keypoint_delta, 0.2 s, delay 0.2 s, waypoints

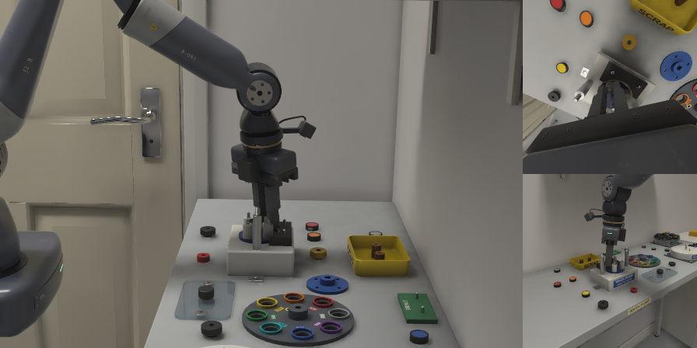R 15 414 1253, 8 99 9, 69 1 -72, 15. Camera 1340, 0 26 97, 100 -1 0

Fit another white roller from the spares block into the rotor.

R500503501504501496497501502
